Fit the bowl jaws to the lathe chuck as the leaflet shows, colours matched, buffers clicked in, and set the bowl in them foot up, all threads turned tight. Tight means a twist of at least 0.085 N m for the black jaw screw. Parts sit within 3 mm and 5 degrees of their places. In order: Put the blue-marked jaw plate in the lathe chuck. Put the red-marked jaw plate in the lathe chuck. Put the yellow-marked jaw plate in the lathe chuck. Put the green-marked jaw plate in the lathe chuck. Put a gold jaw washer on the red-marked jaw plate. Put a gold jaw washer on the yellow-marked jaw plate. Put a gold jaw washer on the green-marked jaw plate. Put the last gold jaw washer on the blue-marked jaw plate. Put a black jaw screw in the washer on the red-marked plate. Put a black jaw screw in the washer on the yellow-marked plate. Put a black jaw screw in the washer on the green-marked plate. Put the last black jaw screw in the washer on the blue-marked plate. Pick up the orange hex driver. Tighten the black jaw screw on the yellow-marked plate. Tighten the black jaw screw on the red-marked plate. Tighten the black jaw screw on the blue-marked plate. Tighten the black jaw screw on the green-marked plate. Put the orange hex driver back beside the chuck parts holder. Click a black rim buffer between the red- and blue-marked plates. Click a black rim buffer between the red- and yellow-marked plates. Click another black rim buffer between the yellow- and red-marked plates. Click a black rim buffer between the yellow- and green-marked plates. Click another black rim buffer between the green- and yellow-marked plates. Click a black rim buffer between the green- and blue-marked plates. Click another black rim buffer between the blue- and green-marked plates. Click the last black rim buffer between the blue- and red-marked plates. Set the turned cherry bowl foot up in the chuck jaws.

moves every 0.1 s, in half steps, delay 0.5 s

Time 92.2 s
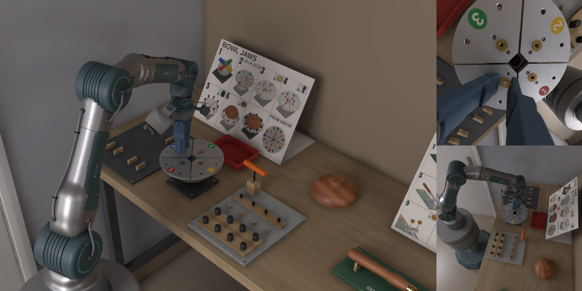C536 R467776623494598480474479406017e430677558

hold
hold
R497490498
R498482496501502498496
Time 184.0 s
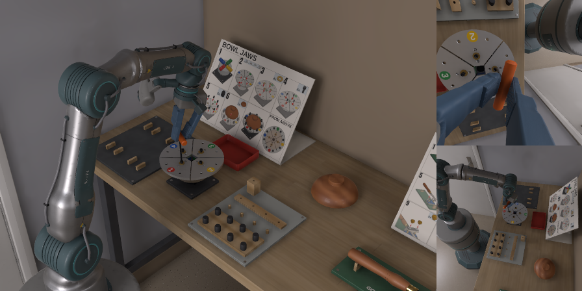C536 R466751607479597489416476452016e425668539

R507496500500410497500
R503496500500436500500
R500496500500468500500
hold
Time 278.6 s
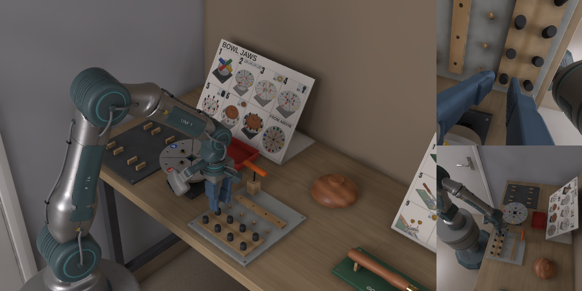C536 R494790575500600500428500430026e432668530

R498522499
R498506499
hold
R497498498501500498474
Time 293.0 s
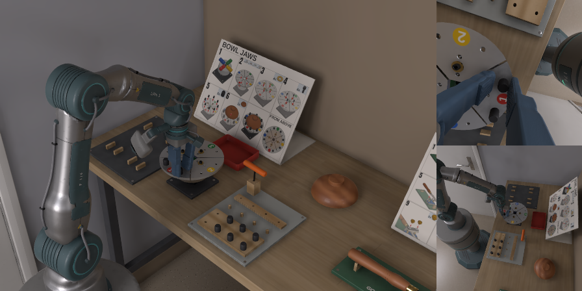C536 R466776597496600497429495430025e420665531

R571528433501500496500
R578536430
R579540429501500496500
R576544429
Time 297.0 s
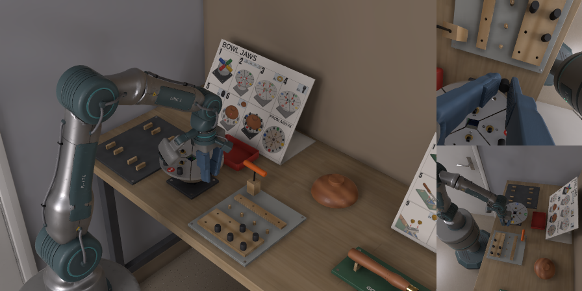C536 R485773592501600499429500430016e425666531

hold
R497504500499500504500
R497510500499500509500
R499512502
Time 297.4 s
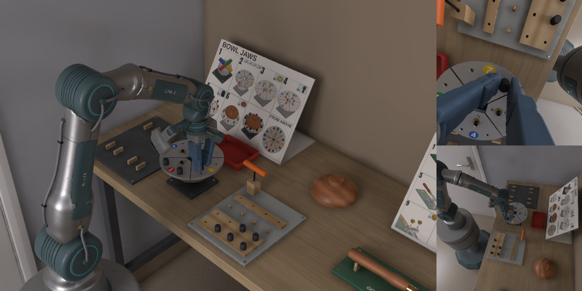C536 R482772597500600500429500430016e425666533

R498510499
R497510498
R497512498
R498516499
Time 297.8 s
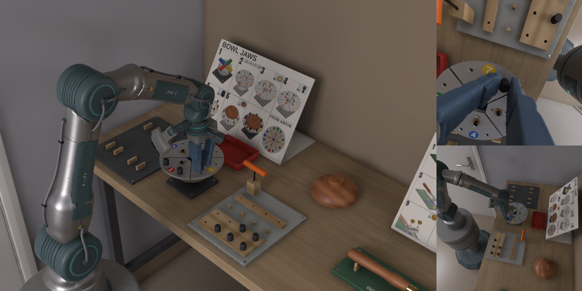C536 R482774597497600499429497430016e427667534

R498512499
R498514499
R498518499
hold
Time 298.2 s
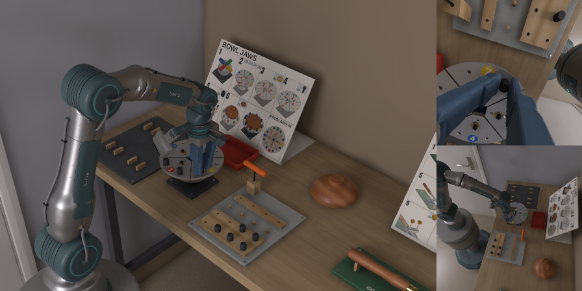C536 R482776597496600499429497430016e427667535

hold
R498510499
R498502499
R498496499
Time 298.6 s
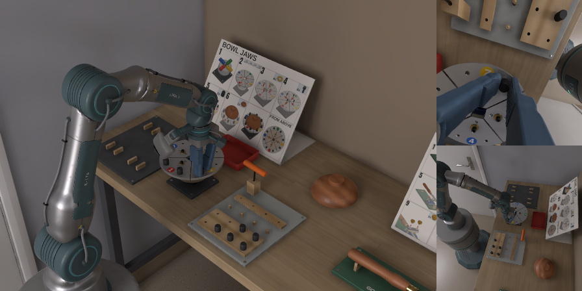C536 R482777597496600499429497430016e428668536

R498492499
hold
hold
R497494498
R497496498503500500510
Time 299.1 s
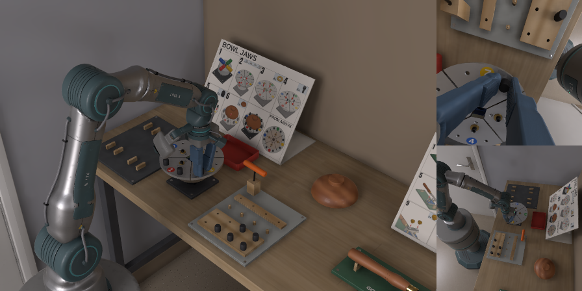C536 R482777597496600499429496430016e428668536

R497496498502500501509
hold
hold
hold
hold
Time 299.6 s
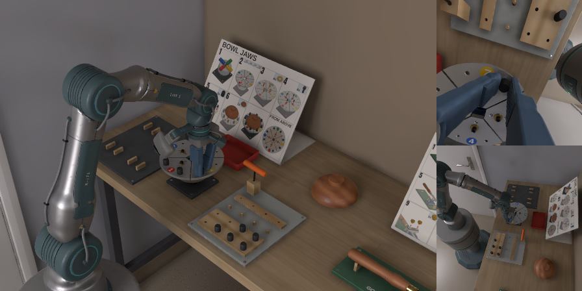C536 R482777597496600499429497430017e428668535

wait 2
R497498498
R495494496
R495474496
R496454495
R502460484
R507480470500500497500
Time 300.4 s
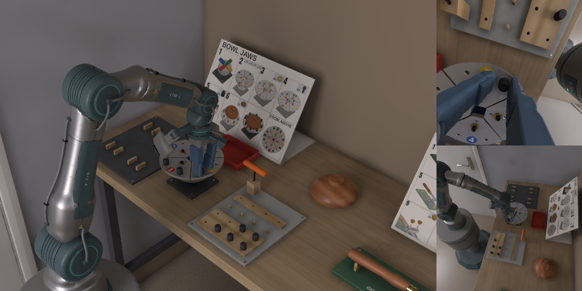C536 R482776597495600499429496430025e428668535

R514502451
R518516431
R522528415500500497500
R524536409
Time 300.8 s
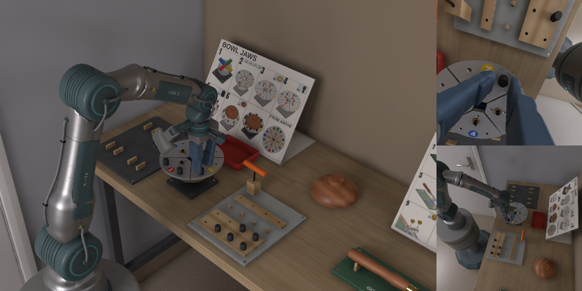C536 R481770597496600500429497430025e425666532

R525540407501500496500
R526544410
R521548416498500496500
R517548429
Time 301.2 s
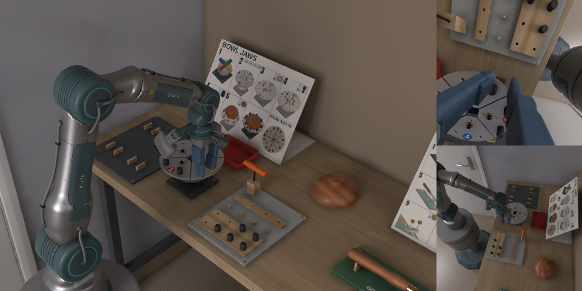C536 R485772585497600500429497430025e424665527

R512540449
R507530470
R502516487
hold
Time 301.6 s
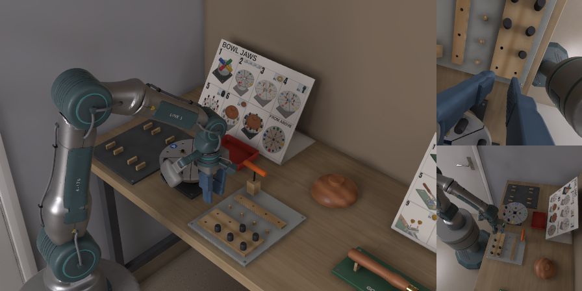C536 R491781566498600501429500430025e425664523

hold
hold
R498506499
R501516498
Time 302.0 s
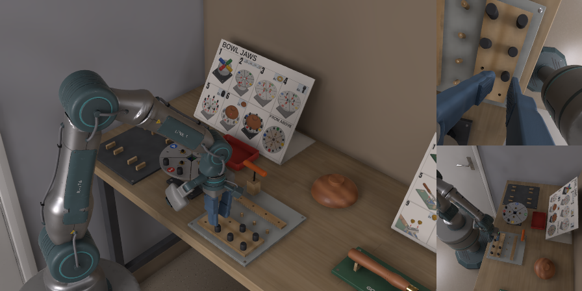C536 R493789558499600500429500430025e428665522

R501528498
R500532500501500498500
R498520499
R497506498
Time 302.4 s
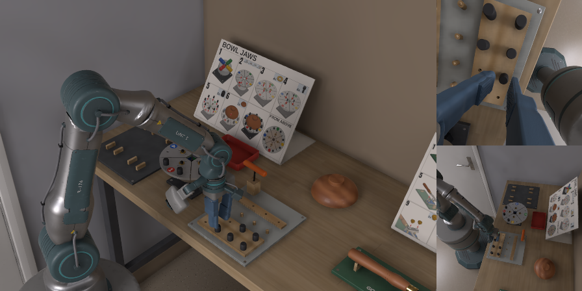C536 R494790557500600500429499430025e429665523

hold
R498496499500500500475
hold
R498498499
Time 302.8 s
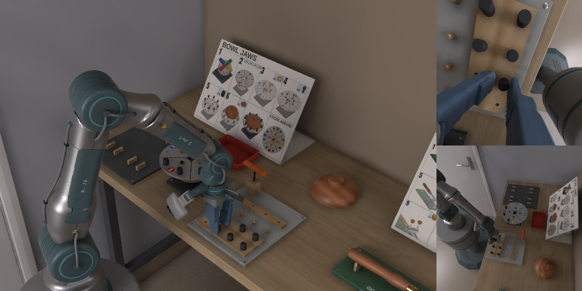C536 R494797557500600500429500430025e433667525

hold
hold
hold
R497482498
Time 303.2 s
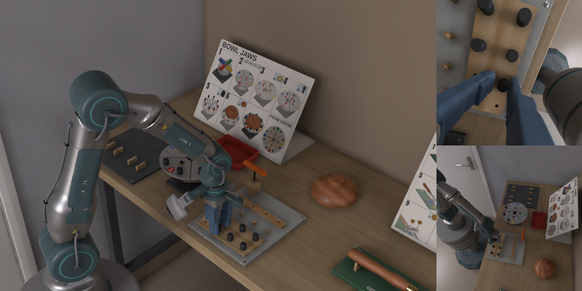C536 R494796557500600500429500430021e432667525

R497466500
R498456516
R499454536
R499450563
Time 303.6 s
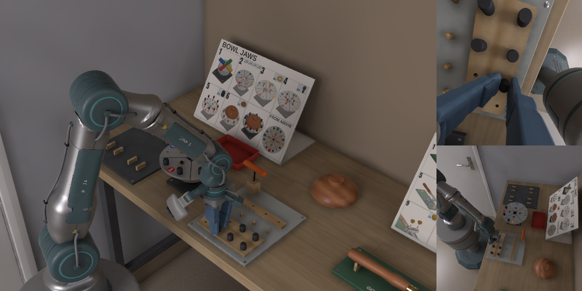C536 R494796557500600500429500430016e433667525

R498448585
R498450598
R497454602
R496456604
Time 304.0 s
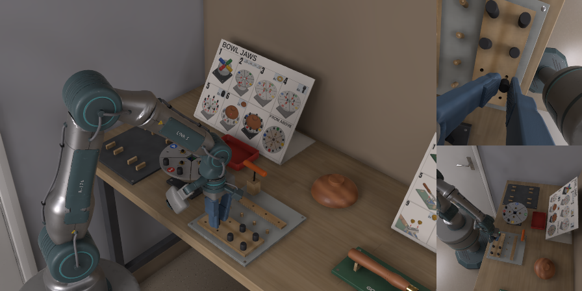C536 R494789561500600500429500430016e429665524

R496460604
R497468599
R498476590
R498490568
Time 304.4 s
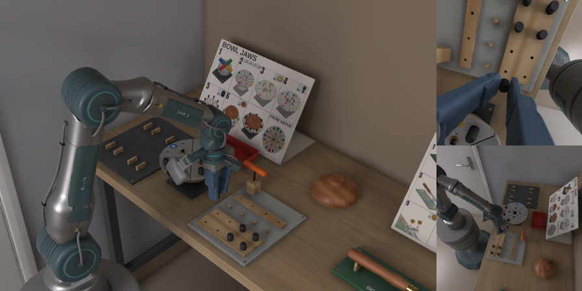C536 R494778581500600499429499430016e429667530

R497500545
R497502520
R499500504503500500500
hold
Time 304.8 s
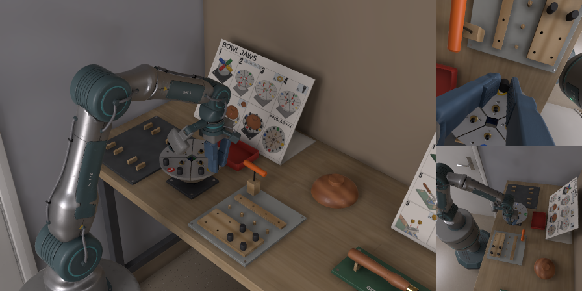C536 R493772602500600499429499430016e433670539

hold
R498504499499500504500
R498510499499500509500
R500512500
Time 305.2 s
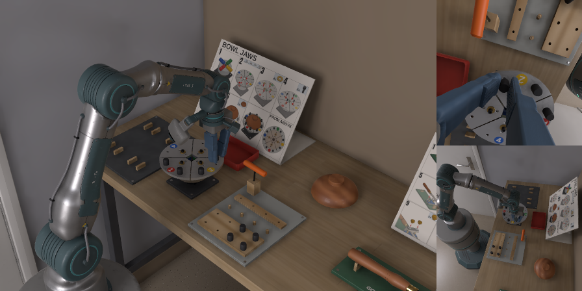C536 R493772608500600500429500430016e434672543

R498508499
R497506498
R497510498
R497516498
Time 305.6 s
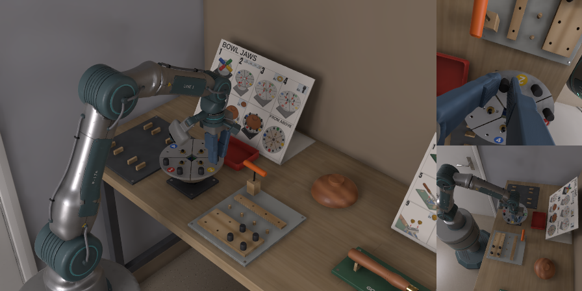C536 R493773608498600500429498430016e435672543

R498514499
R498514499
R498518499
hold
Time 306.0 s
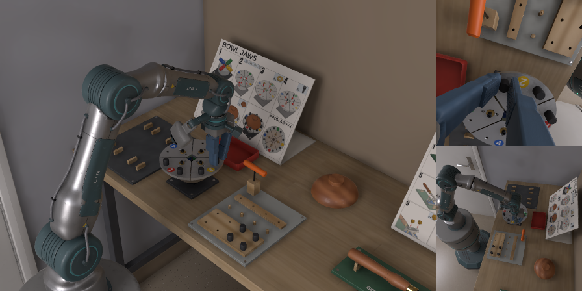C536 R493776608496600500429497430016e437673544

hold
R497510498
R497502498
R497496498
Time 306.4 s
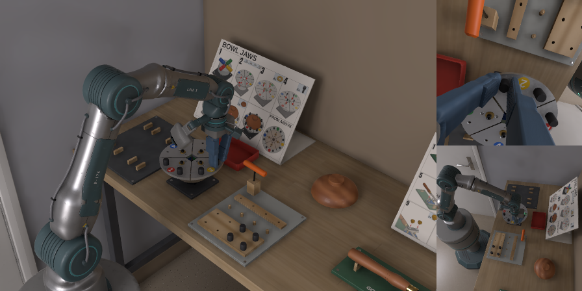C536 R493776608496600500429497430016e437673545

R497492498
hold
hold
R497494498
R497496498500500500510
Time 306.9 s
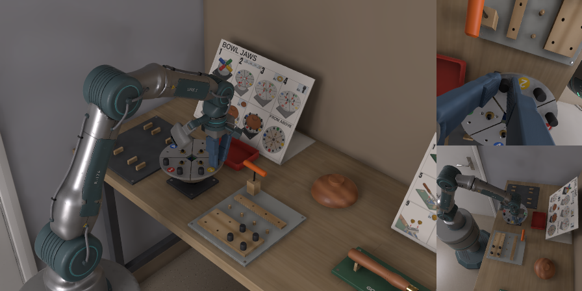C536 R493776608496600499429497430016e437673545

R497496498500500500509
hold
hold
hold
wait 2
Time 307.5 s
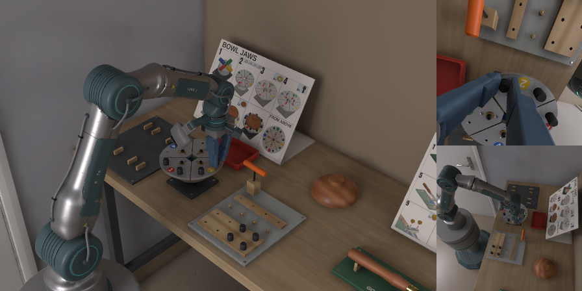C536 R493776608496600499429496430016e437673545

hold
R497498498
R495494496
R495474496
R498456493
R502460484
R508478469
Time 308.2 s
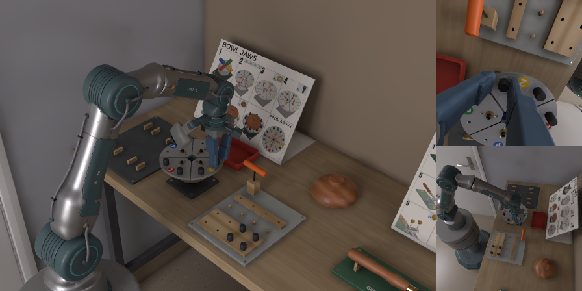C536 R493776608496600499429496430025e437673545

R516498447501500498500
R523510428
R528518414500500497500
R530524408
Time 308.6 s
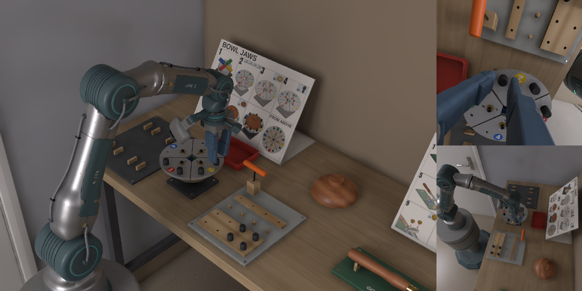C536 R493770607496600499429497430025e435672542

R529530405500500497500
R531532404
R531534406498502496500
R530538408
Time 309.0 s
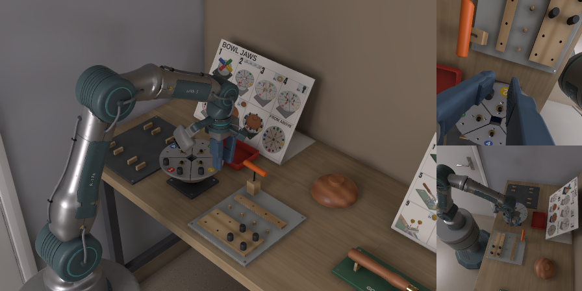C536 R498772593497600500429498430025e434669536

R527540416
R524540426500500497500
R516534447
R508526469
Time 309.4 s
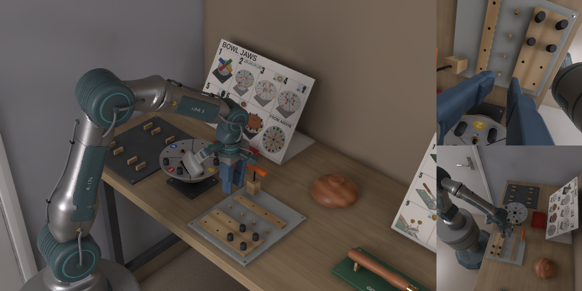C536 R505779573498600500429499430025e435668529

R502514487
hold
hold
hold
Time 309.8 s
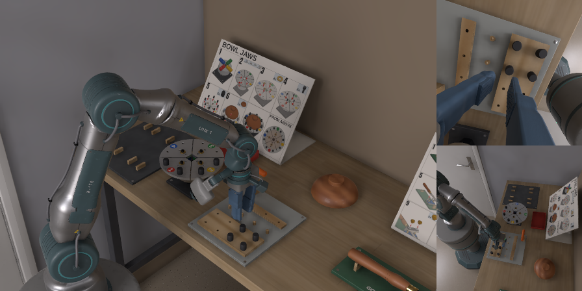C536 R510787559499600501428500430025e438669526

R500506500
R502516501
R500528500
R498532499
